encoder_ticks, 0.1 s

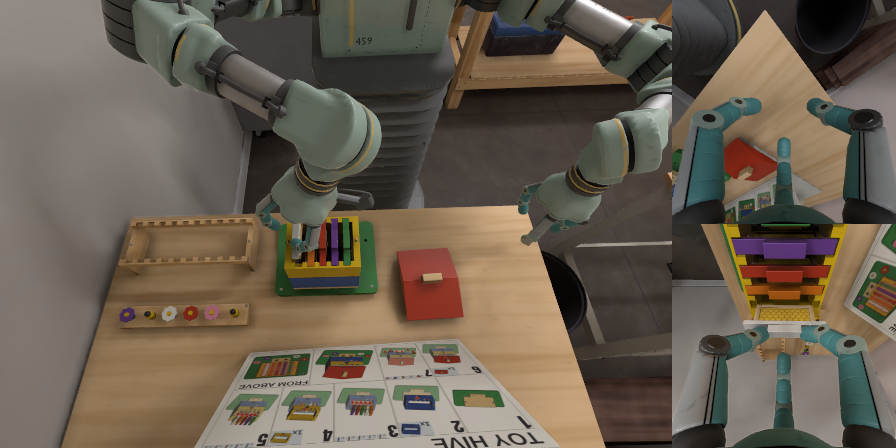R joints 114 23 -112 90 -119 121 -131, 527 -195 212, 0 -38 -93, 86 -47 19, 36, tips 0 -28 147, 25 15 147, -18 10 145. L joints 79 52 -74 104 -137 122 87, 487 289 104, 0 0 -100, 21 98 0, 59, tips 0 38 146, 33 -19 147, -33 -19 147. Torso joints 320. Base. Camera 781 -106 705, -46 -1 -89, 3 100 -3
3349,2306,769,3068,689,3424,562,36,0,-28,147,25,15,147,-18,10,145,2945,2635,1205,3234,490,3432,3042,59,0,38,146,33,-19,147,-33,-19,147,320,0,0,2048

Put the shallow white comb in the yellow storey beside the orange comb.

3316,2314,773,3097,665,3394,615,21,0,-22,145,19,9,145,-18,10,145,2946,2635,1205,3234,490,3432,3042,60,0,38,146,33,-19,146,-33,-19,146,320,0,0,2048
